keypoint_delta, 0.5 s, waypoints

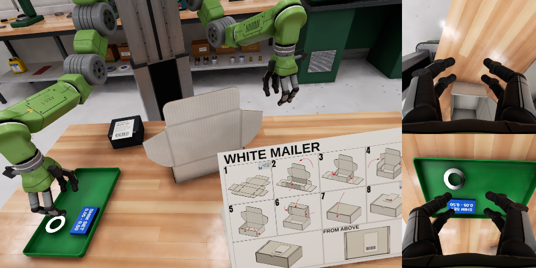R -449 519 386, 1 100 1, 2 -1 100, 62, tips 18 -39 147, 18 39 146, -18 38 146, -18 -38 146. L 225 430 697, 0 100 1, 38 0 -93, 52, tips 19 34 147, 18 -34 146, -18 -34 146, -18 34 147. Base. Camera 601, -6 63 77, 99 10 0

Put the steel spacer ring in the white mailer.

R460508463495500494501501503t500500500i500500500m500500500r500500500 L500500499501500497497500505t500501500i500500500m500500500r500501500 B500500500
